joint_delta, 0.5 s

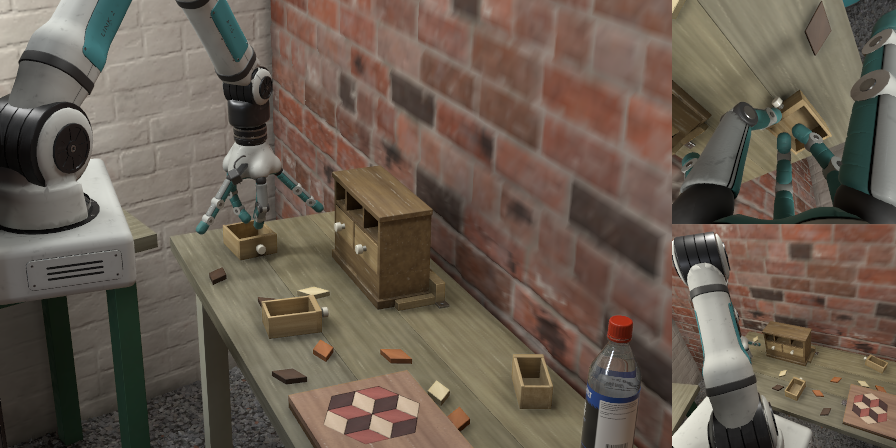R joints -43 37 108 -1 34 -52, 438 345 812, 2 0 -100, -9 100 0, 20, tips 0 -18 147, 112 -36 130, 11 14 147, -10 15 147, -112 -36 130. Torso joints 647. Base. Camera 19 -1410 1579, 29 87 -40, 95 -31 0

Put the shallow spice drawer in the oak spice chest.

R504512479516516445501t500500500i502499498m499499500r500500500l499500499 B500500500
